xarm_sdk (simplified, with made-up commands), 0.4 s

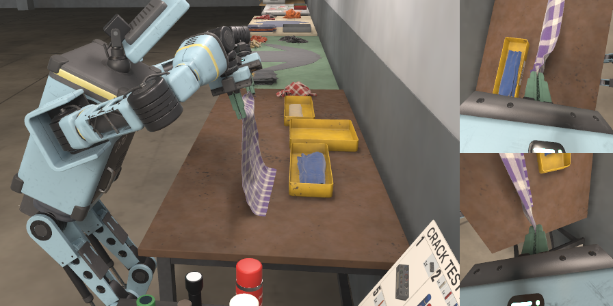R 499 -128 312, 30 0 -96, 96 0 30, 2. L 500 191 296, 27 -50 -82, -95 0 -31, 2. Base. Camera 633 -1402 701, -12 92 -37, 99 12 -1
right.set_servo_cartesian([499.2, -127.6, 311.7, 162.8, 0.3, 90.1])
right.set_gripper_position(15)
left.set_servo_cartesian([500.0, 190.8, 295.7, -159.5, -28.3, -99.9])
left.set_gripper_position(17)
base.move(0.0, 0.0, 0.0)

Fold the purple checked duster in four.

right.set_servo_cartesian([453.2, -127.5, 287.3, 165.9, 0.2, 90.0])
right.set_gripper_position(0)
left.set_servo_cartesian([455.7, 190.7, 270.6, -162.4, -28.8, -98.5])
left.set_gripper_position(0)
base.move(0.1, 0.0, 0.0)
